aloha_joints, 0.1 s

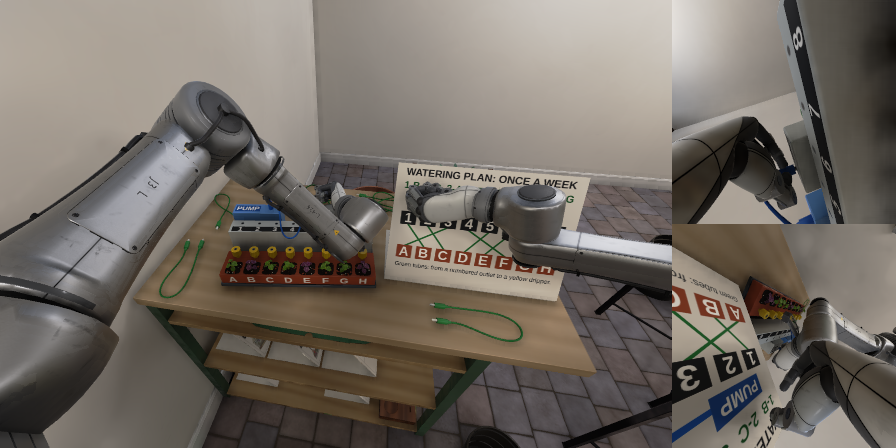R joints 64 65 -80 111 -14 -3 -5, 681 -91 232, 93 34 -16, -37 88 -30, 14, tips 15 29 134, 17 72 135, 7 47 80, -11 44 71. L joints 96 27 -124 95 41 -97 72, 722 188 128, 16 92 -36, -99 16 -2, 0, tips 18 -40 121, 19 -61 123, 7 -48 68, -11 -46 60. Torso joints 695. Base. Head 10 42. Camera 136 12 600, 73 12 -67, 17 -99 0
[1.667, 0.469, -2.172, 1.664, 0.723, -1.686, 1.248, 0.00, 0.018, -0.040, 0.121, 0.019, -0.061, 0.123, 0.007, -0.048, 0.068, -0.011, -0.046, 0.060, 1.117, 1.140, -1.401, 1.940, -0.238, -0.057, -0.093, 0.14, 0.015, 0.029, 0.134, 0.017, 0.072, 0.135, 0.007, 0.047, 0.080, -0.011, 0.044, 0.071, 0.695, 0.000, 0.000, 0.000, 0.167, 0.733]

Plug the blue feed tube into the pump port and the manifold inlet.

[1.654, 0.462, -2.177, 1.653, 0.720, -1.679, 1.251, 0.00, 0.019, -0.068, 0.107, 0.024, -0.037, 0.107, 0.007, -0.048, 0.068, -0.011, -0.046, 0.060, 1.120, 1.138, -1.403, 1.936, -0.236, -0.055, -0.092, 0.14, 0.015, 0.029, 0.134, 0.017, 0.072, 0.135, 0.006, 0.047, 0.079, -0.011, 0.044, 0.071, 0.694, 0.000, 0.000, 0.000, 0.167, 0.733]
